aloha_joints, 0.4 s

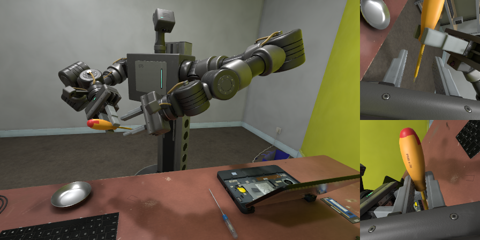R joints 66 -6 -52 85 -56 -32 -46, 561 232 220, 32 83 -46, 32 -55 -77, 18. L joints -54 116 36 116 -3 22 -37, 524 248 214, 32 -83 -46, -33 -55 76, 40. Torso joints 568. Camera 835 606 389, -82 -48 -32, -52 85 5
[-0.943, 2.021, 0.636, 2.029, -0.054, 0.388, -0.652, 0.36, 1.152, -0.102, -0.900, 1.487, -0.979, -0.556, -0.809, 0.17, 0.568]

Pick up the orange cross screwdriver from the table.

[-0.690, 1.932, 0.582, 2.054, -0.277, 0.446, -0.687, 0.36, 1.243, -0.045, -1.060, 1.507, -0.870, -0.470, -1.303, 0.00, 0.568]
